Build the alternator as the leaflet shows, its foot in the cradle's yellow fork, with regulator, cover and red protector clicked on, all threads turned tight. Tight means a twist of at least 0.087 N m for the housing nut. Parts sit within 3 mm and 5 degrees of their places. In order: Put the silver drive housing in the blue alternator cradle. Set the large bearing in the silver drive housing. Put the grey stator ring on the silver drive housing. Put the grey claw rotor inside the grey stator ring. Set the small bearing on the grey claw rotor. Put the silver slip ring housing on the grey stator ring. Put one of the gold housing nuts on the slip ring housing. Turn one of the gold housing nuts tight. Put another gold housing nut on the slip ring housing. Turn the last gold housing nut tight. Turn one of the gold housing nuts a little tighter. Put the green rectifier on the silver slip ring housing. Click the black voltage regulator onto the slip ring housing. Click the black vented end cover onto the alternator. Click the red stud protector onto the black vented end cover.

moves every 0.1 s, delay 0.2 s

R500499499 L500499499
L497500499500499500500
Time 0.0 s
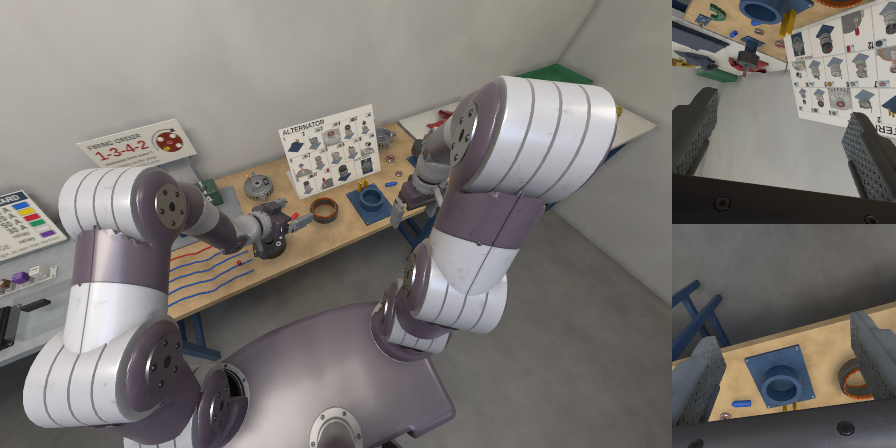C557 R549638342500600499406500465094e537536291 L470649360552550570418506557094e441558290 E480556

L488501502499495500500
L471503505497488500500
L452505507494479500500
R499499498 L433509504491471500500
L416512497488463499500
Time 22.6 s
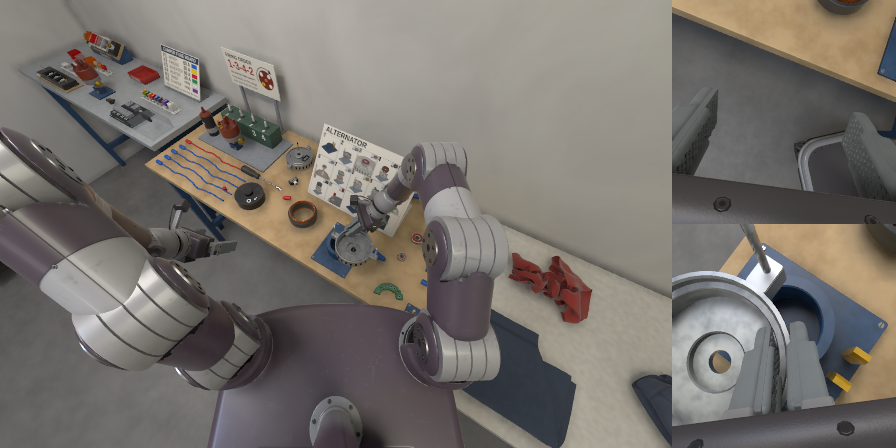C559 R509692359442581488478500598011e544586331 L416656333519583552594500465094e425545284 E500558

R478499523
R483505517
R490510509
R497507503
hold
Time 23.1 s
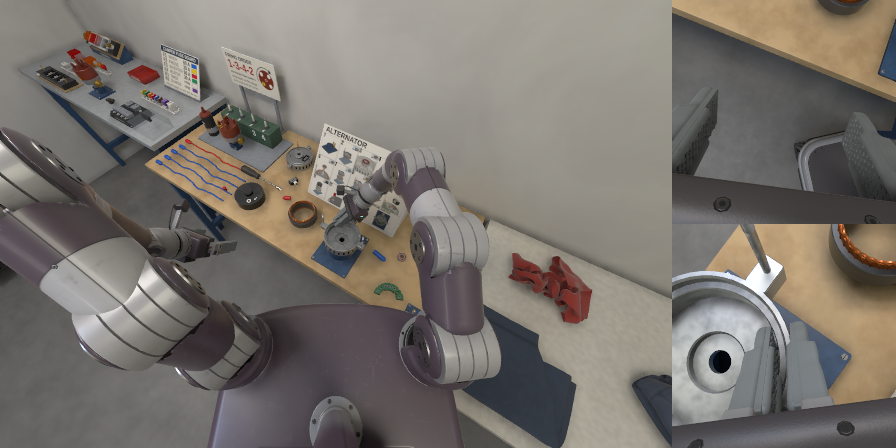C559 R500694368443581487478500598011e539591333 L416656332519583552594500465094e425545284 E500558

hold
hold
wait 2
R502498498
hold
hold
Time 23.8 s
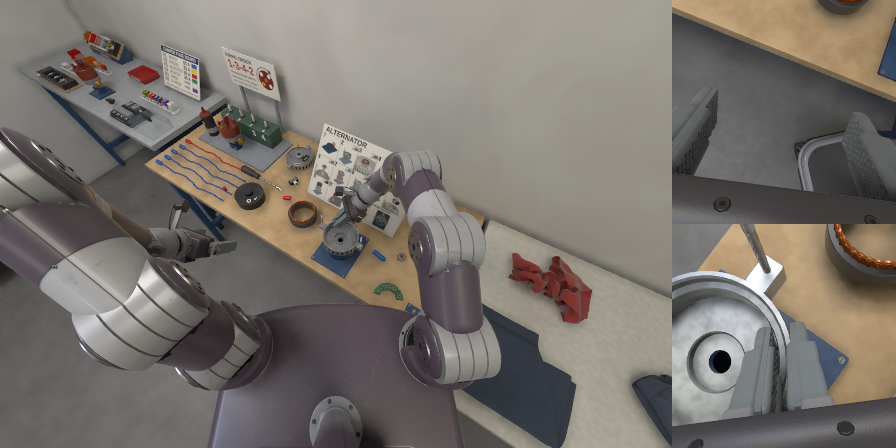C559 R499696369443581488478500598011e538594334 L416656332519583552594500465094e425545284 E500558

hold
R501501498499499500500
R501505499
R501506499499500500500
R502506499
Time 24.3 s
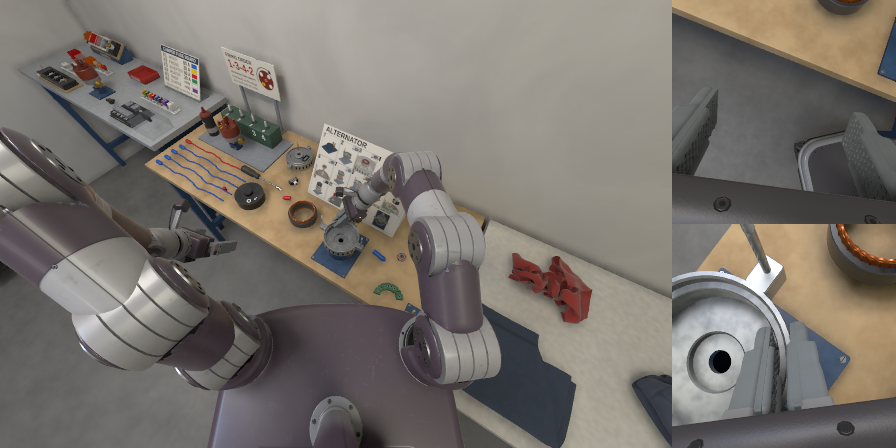C559 R500697369443581487478500597011e538595335 L416656332519583552594500465094e425545284 E500558

hold
R501499498
hold
hold
R501505499
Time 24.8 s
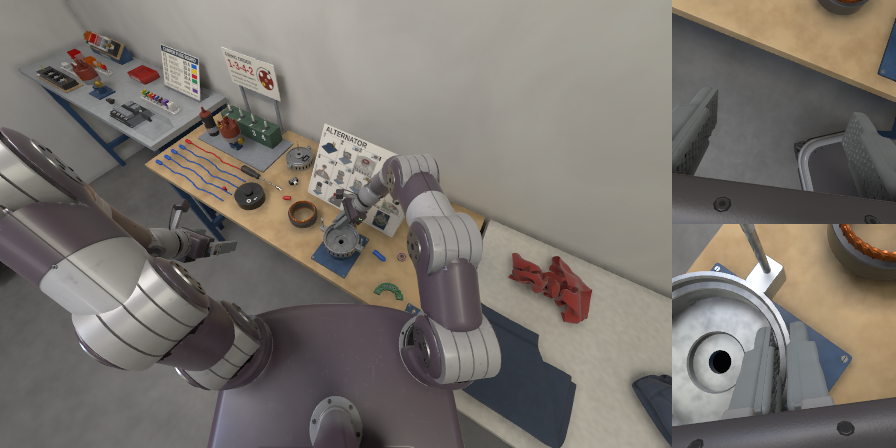C559 R500699369443581487478500598011e538597335 L416656332519583552594500465094e425545284 E500558

R501510499
R501508498
hold
hold
R501500498500500500515
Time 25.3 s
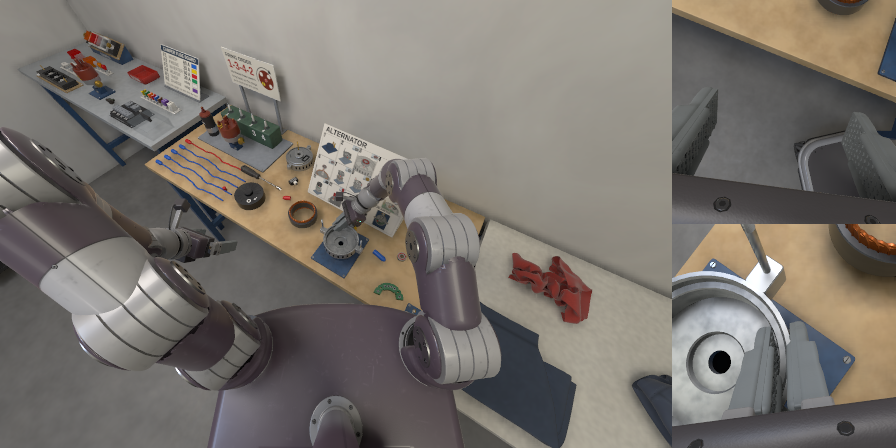C559 R500702369442581487478500598011e538600335 L416656332519583552594500465094e425545284 E500558

hold
hold
R501499499
hold
hold
R501487499
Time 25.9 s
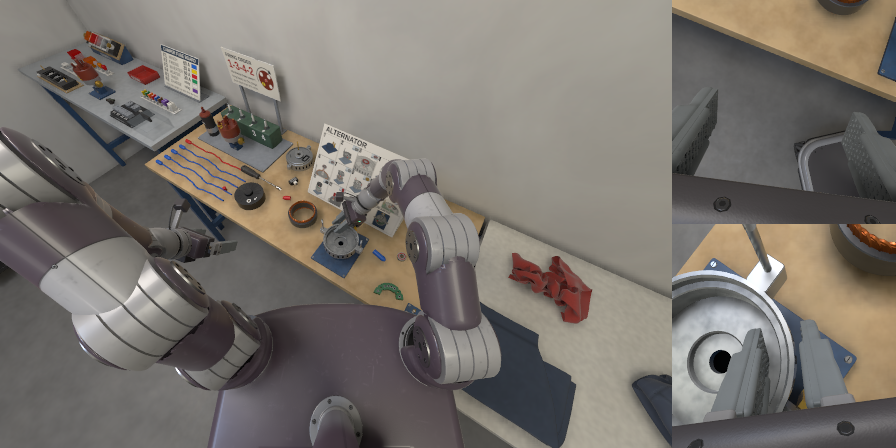C559 R500703369442581487478500598026e538600336 L416656332519583552594500465094e425545284 E500558

R501475500500502500505
R502471501500511499500
R504474501500519499523
R505478502500524500500
R506483503500527500515
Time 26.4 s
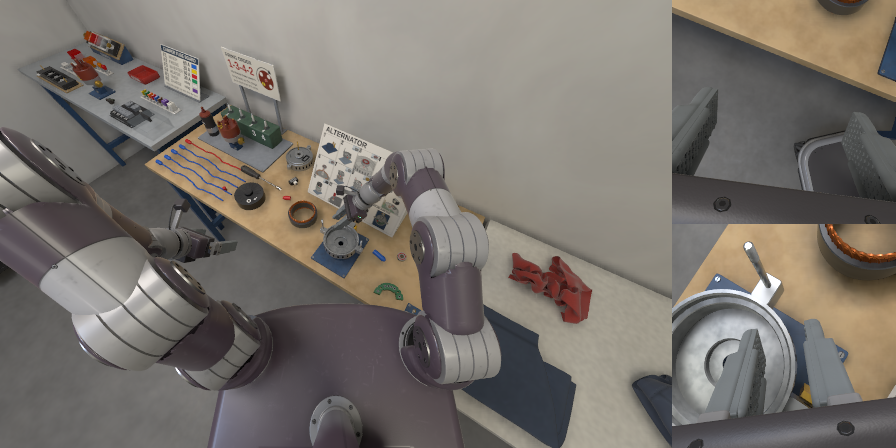C559 R500692370442581496493500600049e539588332 L416656332520583552594500465094e425545284 E500558

R508488501500528500500
R510492500500528500500
R511496498499527499500
R512499497499527498500
R513500496499527498500
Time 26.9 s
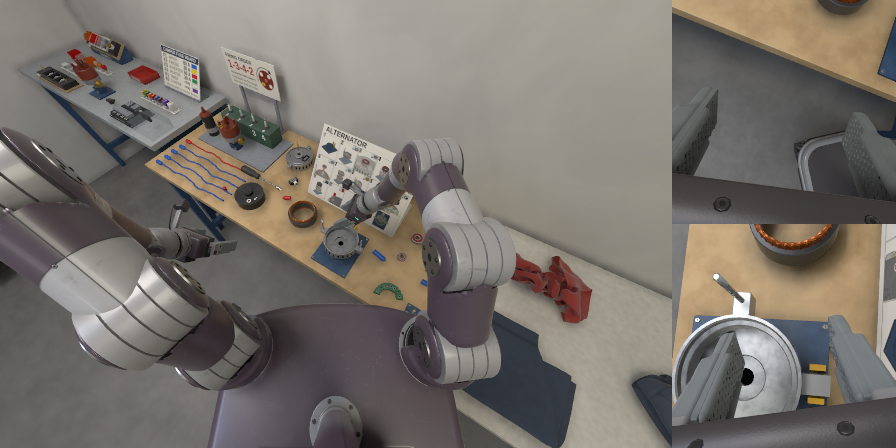C559 R504686371446581522538500592064e539579325 L416656333520583552594500465094e425545284 E500558

R515500495498528497500
R515500495496528496500
R515500495496527497500
R515499495497527498500
R515499494497527498500
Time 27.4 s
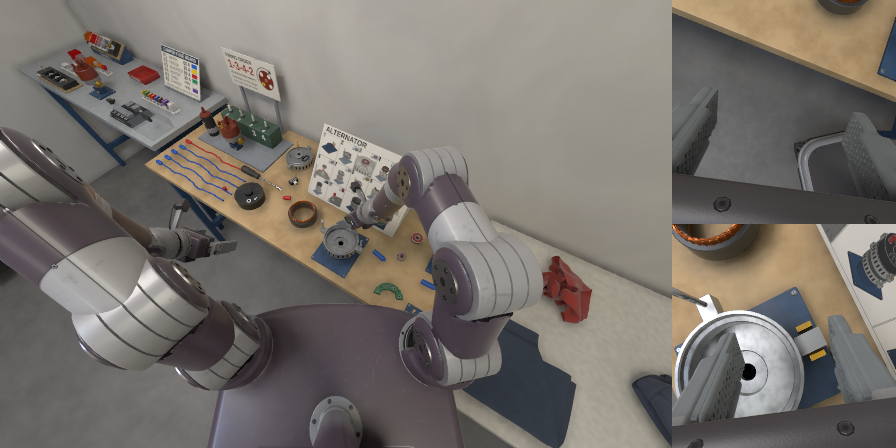C559 R511687369467585541579500562064e536576316 L416656333520583552594500465094e425545284 E500558

R511499494498521498500
R508499496499515499500
R507499497500512500500
R507500496499511500500
R507500495499512500500
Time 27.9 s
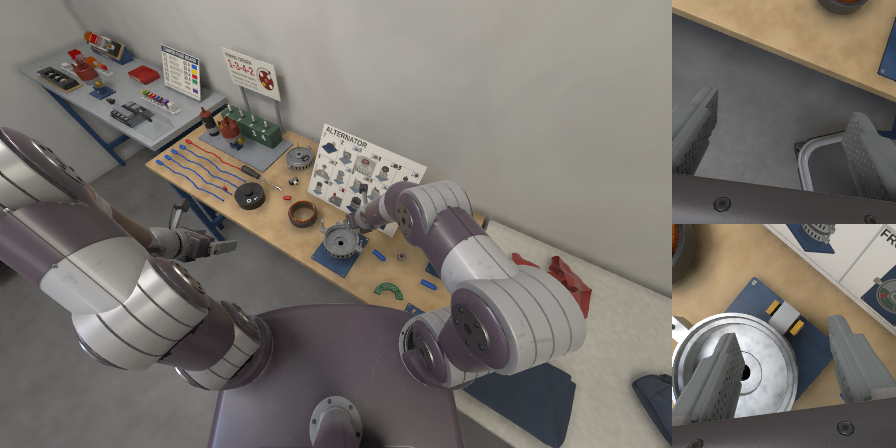C559 R517687367487587547596500527064e535580301 L416656333520583552594500465094e425545284 E500558

R509500496501514500500
R510499496503516500500
R511499495503517500500
R521499489503518500500
R535499482502520500500
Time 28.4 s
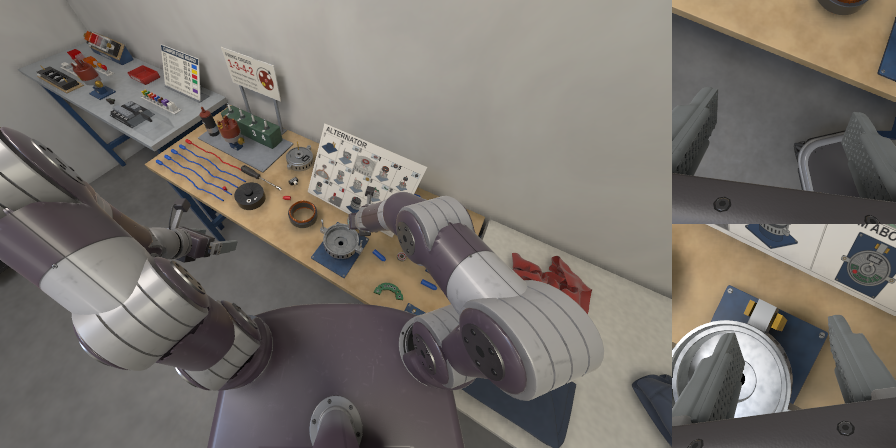C559 R521687365499587550600500503064e535582296 L416656333520583552594500465094e425545284 E500558

R545499477502520500500
R550500475502518500500
R553500485501518499500e513490506
R555500499501520499500
R554500512500520499500
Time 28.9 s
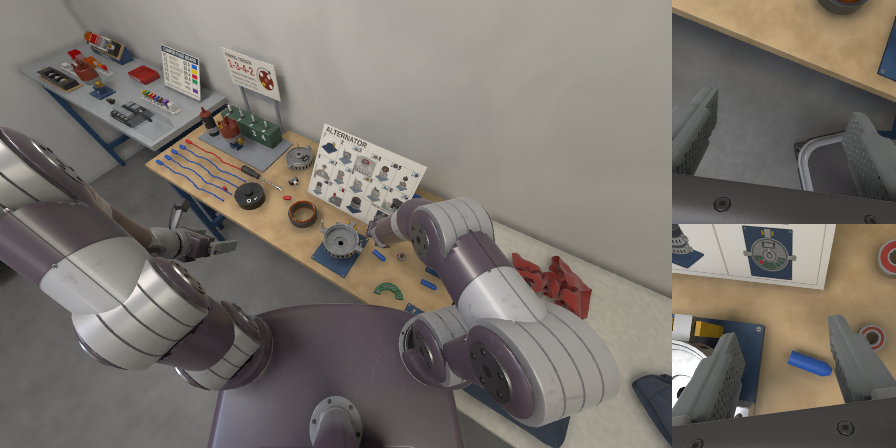C559 R542687355516585551595500469064e539578292 L416656333520583552594500465094e425545285 E500558

R552500521500519499500
R551503525501519499500
R550508524501518499500
R541522516501515499500e515523530
R531536507501512499500e512533526
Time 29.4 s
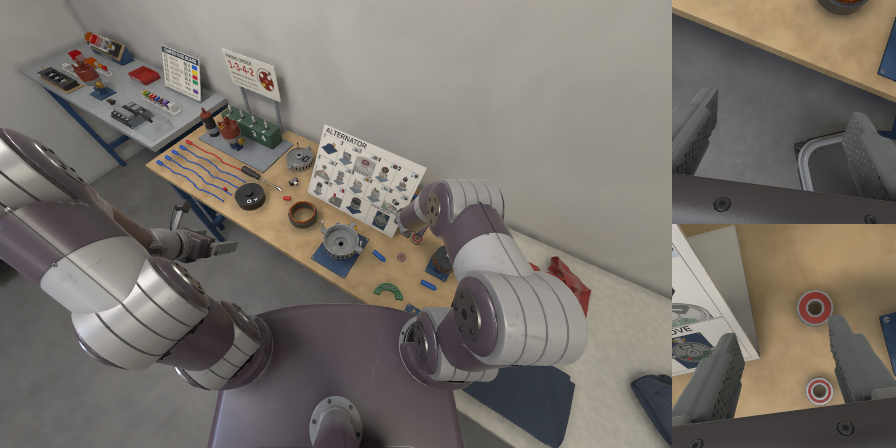C559 R569689364533584543579500439064e547579303 L416657333520583552594500465094e425546285 E500558

R520538501501508499500e508537515 Le501501498
R512530499501505499500
R506518498
hold
hold
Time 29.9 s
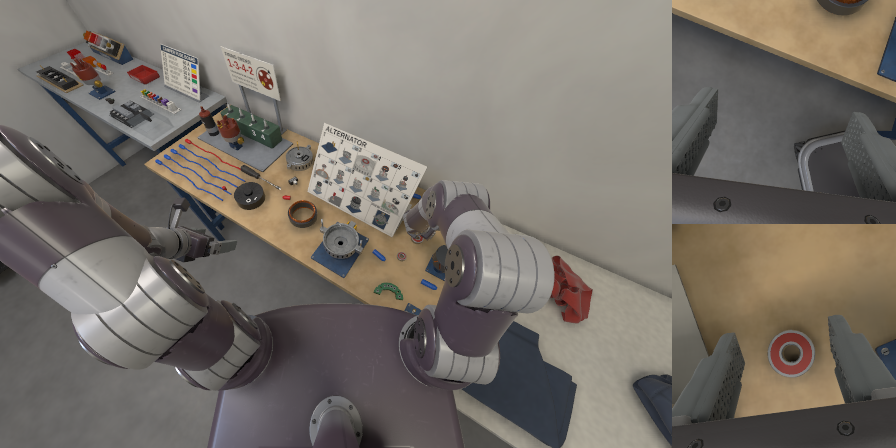C559 R581703367541583538568500427064e553593314 L416656332519583552594500465094e425545284 E500558

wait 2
R501500499
R501502499
R500509499
R499516499
R500518499
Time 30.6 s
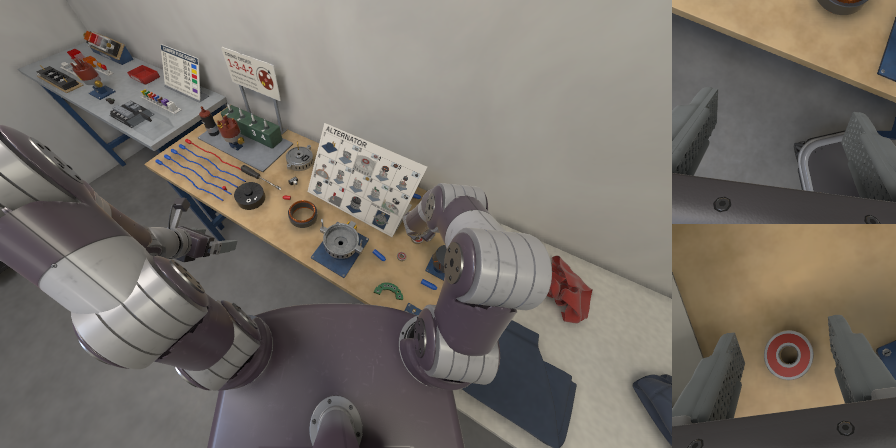C559 R582705368541583538568500427064e553596314 L416656333519583552594500465094e425545284 E500558

R500518499
R500516499
R500513499
R500506499
hold
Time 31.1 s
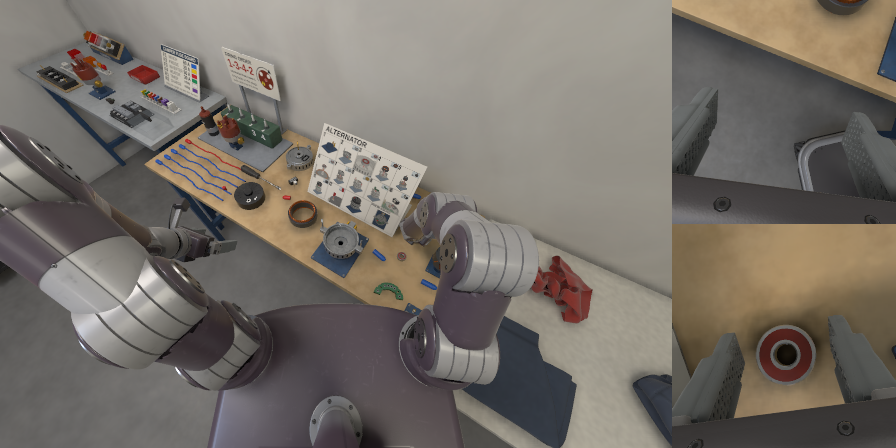C559 R581714368541583538568500427064e553604316 L416656333519583552594500465094e425545284 E500558

hold
hold
R500499500500501500460
R500499500500501500460
R500500499500500500460
R500500498500499500490
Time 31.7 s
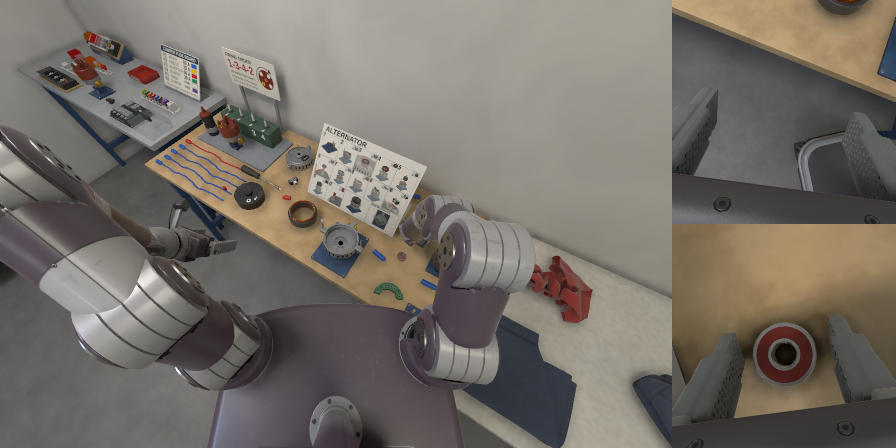C559 R581716368541583538568500426064e553605316 L416656333519583552594500465094e425545284 E500558

R500500498500500500490
R501500499500500500490
hold
hold
hold
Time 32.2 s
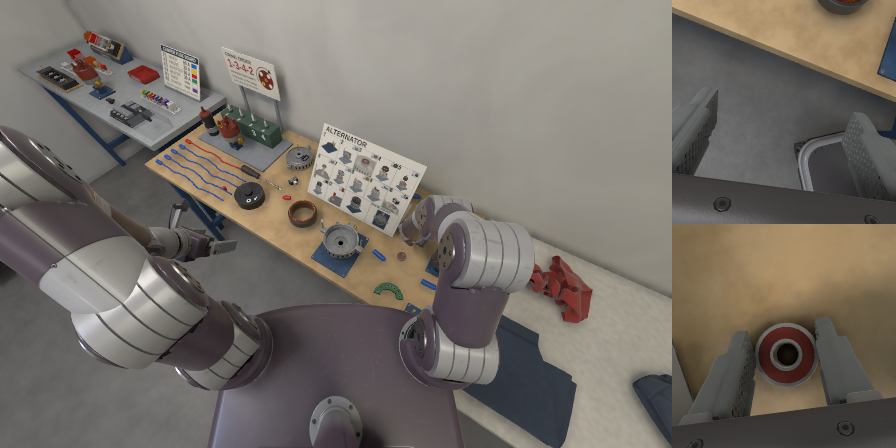C559 R581716368541583538568500427046e553605316 L416656333519583552594500465094e425545284 E500558

hold
R499487499
R496472499500499500500
R491458499500497500500
R486451497500496500500
R481449497500495500500
R475453497500493500500
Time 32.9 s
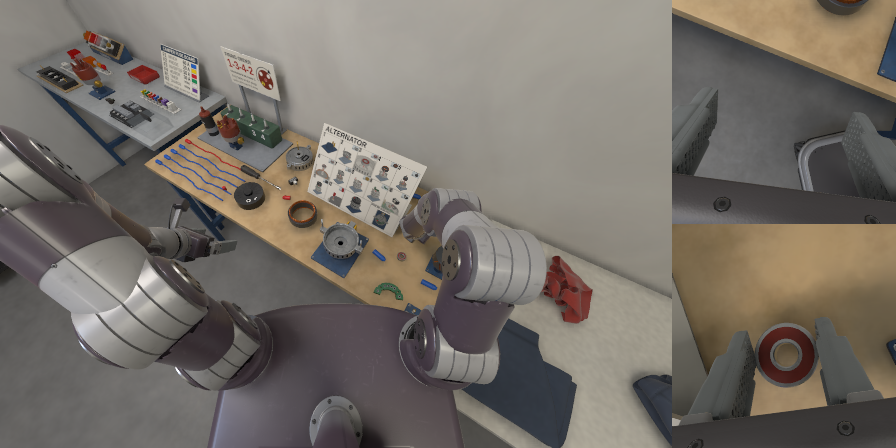C559 R578703367540583539570500429046e551591312 L416656332519583552594500465094e425545284 E500558

R466462496500490500500
R457472495500487500500
R450484493500485500500
R447493493500484500500
R445497493500483501500
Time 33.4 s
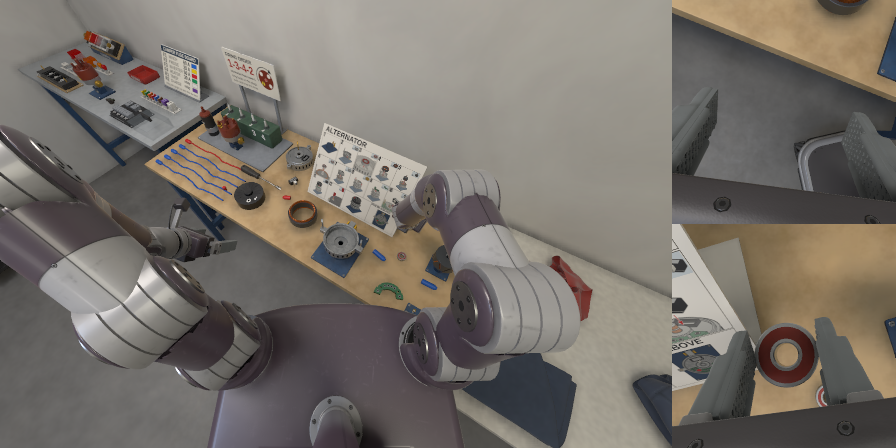C559 R561683365533583546581500442046e542575304 L416656333519583552594500465094e425545284 E500558

R445499493499483501500
R445499492499483501500
R444499492500483501500
R444499492500483501500
R445500492500484501500
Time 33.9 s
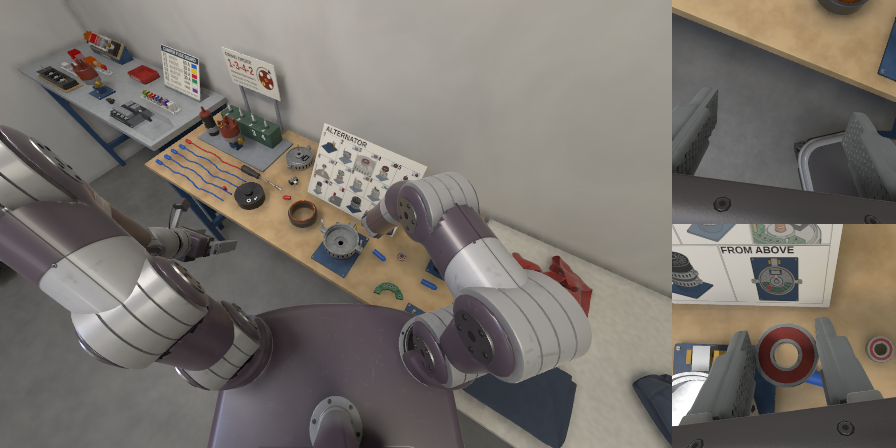C559 R535683362520583552594499466046e534574300 L416656333519583552594500465094e425545284 E500558

R450508493500485501500
R457517494500487501500
R473523495500491501500
R488524497
R497515498
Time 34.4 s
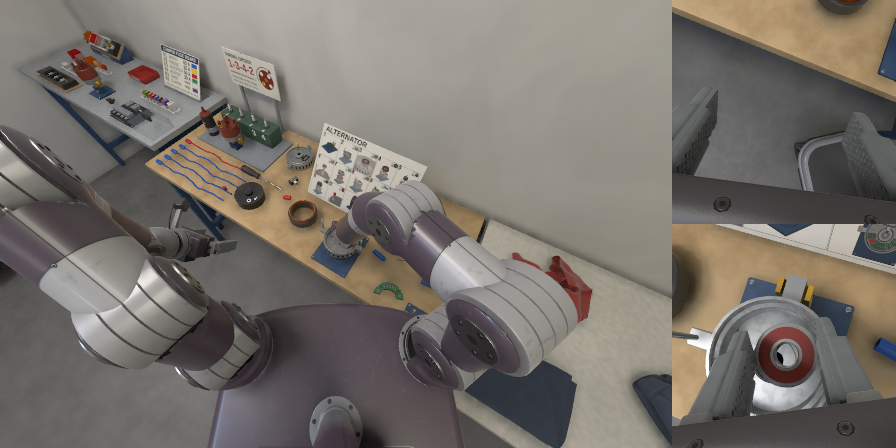C559 R508687359505583555600499492046e523578298 L416656333519583552594500465094e425545284 E500558

R500505499
hold
hold
R500506500
R500513500
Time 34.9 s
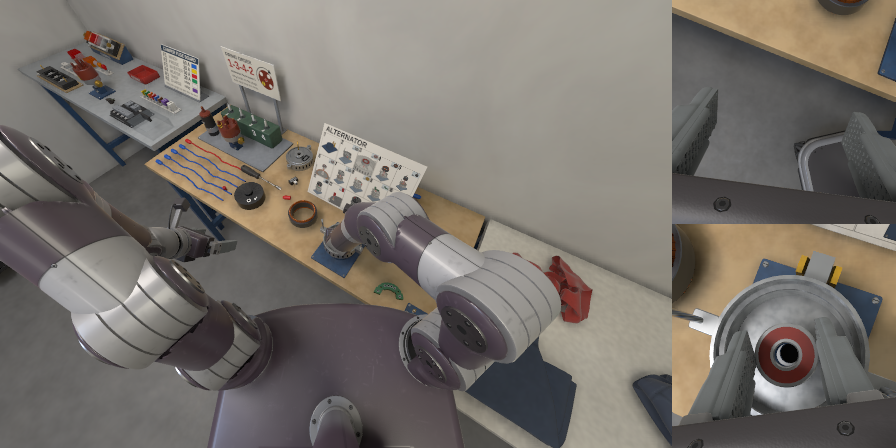C559 R505694358502583555600500495046e521585299 L416656333519583552594500465094e425545284 E500558

R501515499
R501512499e497509506
R501510499
R501509499
R501505499
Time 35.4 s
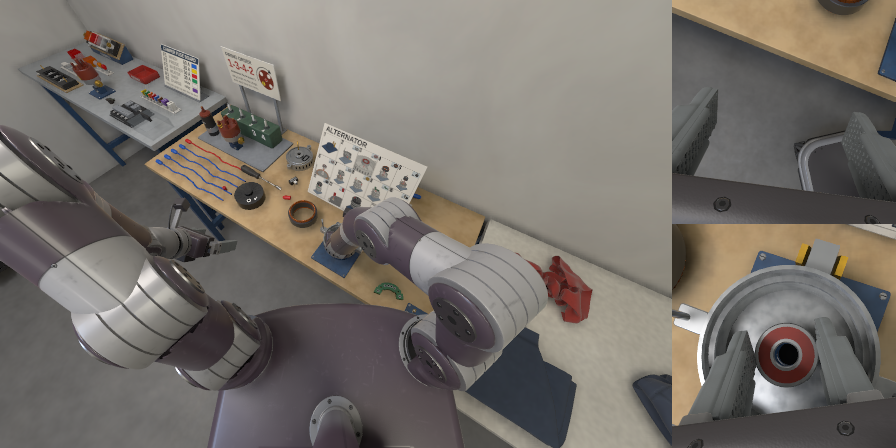C559 R505701358503583555600500495046e520591301 L416656333519583552594500465094e425545284 E500558

hold
hold
hold
R501502498500500500510
R501502498500500500509
R501501499
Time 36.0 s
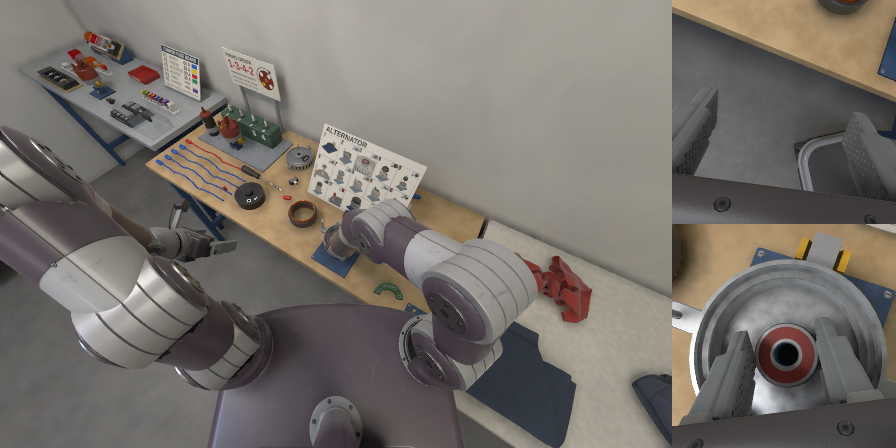C559 R504702358503583556600500495046e519592301 L416656333520583552594500465094e425545285 E500558

hold
R501495500
R501489500
R501488500
hold
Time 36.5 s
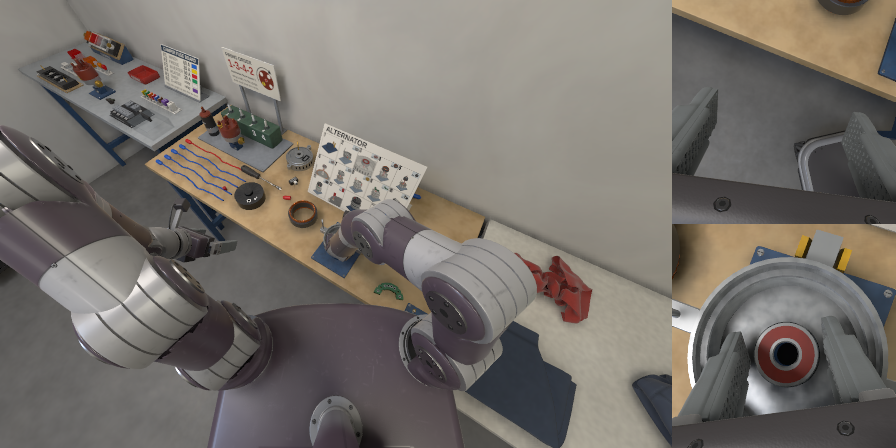C559 R504702358503583556600500495055e520590301 L416656333520583552594500465094e425545284 E500558

R501498499
hold
R501499499500500500469
hold
hold
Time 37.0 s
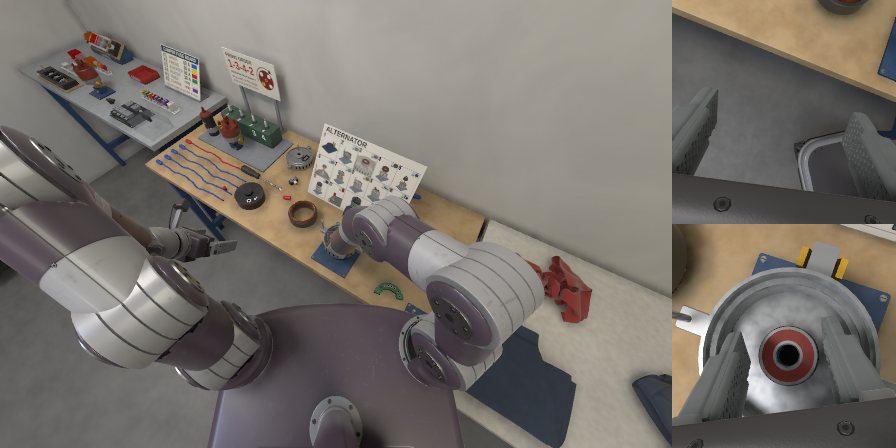C559 R504699359503583556600500495055e520589301 L416656333520583552594500465094e425545284 E500558

hold
R501500499
R501505499
R501509499
R501511499
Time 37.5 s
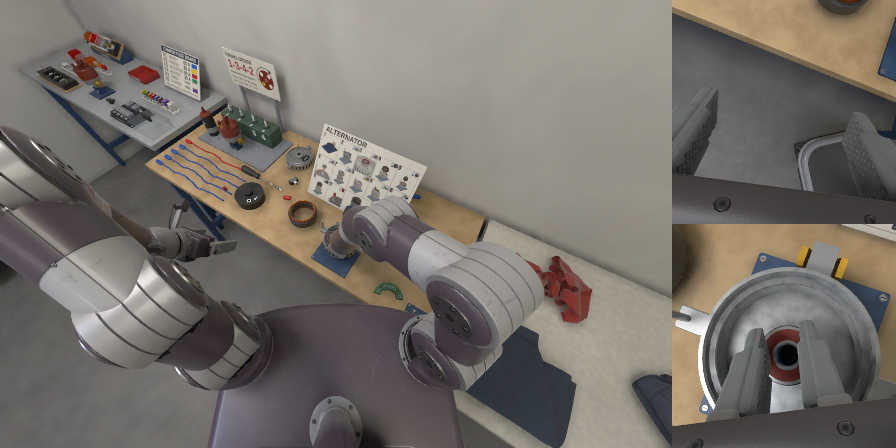C559 R504700359503583556600500495024e520589301 L416656333520583552594500465094e425545284 E500558

R501514499
R501512499
hold
hold
hold
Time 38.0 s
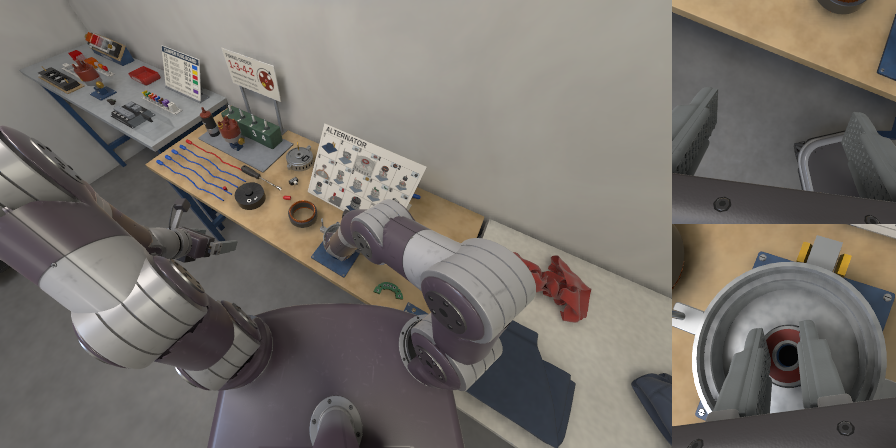C558 R504702360503582557600500495024e519592302 L416656333519583553594500465094e425545286 E500558

R502499498 L509505511500501500492
R502487498 L519511522500503500480
R502474501 L527516530499504500500
R505466499 L531518533500505501488
R510458497500501500500 L533519534500505501500
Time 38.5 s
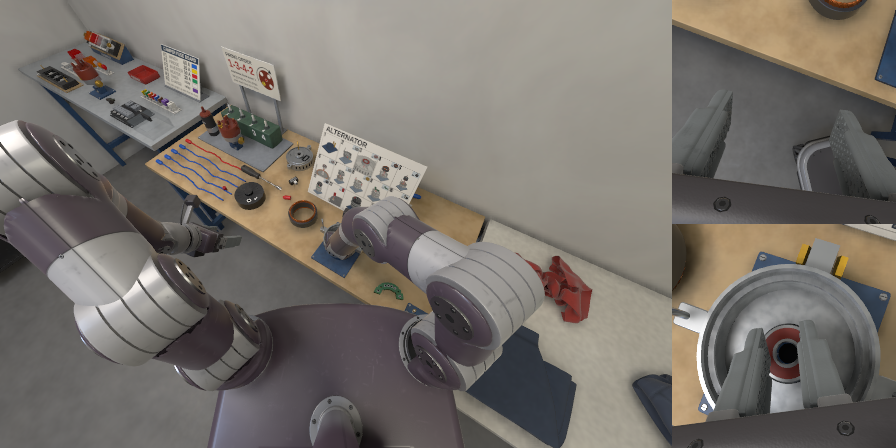C559 R505696358503583556600500495024e520586299 L422661340522583551592500462074e427548291 E500558

R514451495500503500500 L534519534500505500494
R520450493500505500500 L534519534501505500500
R527454491500506500500 L534520534501504500494
R538464488499509500500 L535521533501504500500
R547476485499512499500e518472490 L536522531500504500493e511514517
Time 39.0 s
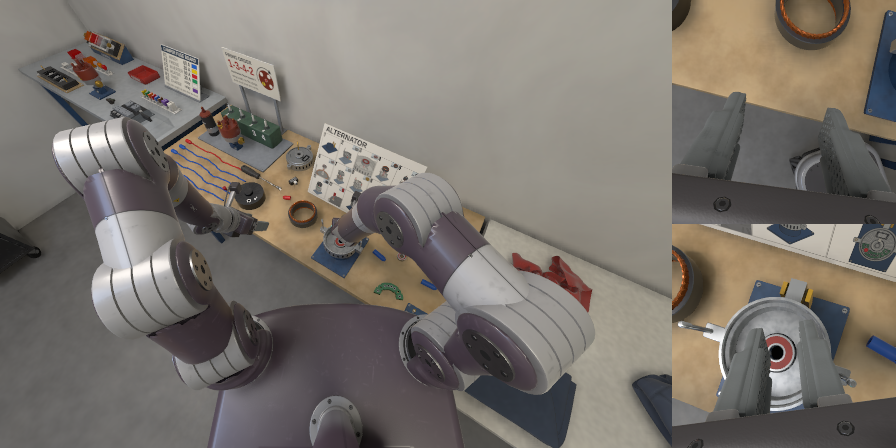C559 R511675356505583556600501491024e526569294 L438671358525584549589500454050e432557305 E500558

R553488483500514499500e516481494 L538523528500503500500e522526524
R555496482500515499500e516488497 L538524527501502500495e524527524
R556499481500516499500e516491499 L539525525501502500500e525528521
R556499481500516499500e516491502 L540525523e526528519
R556499481500517499500e517494500 L540525521501501500500
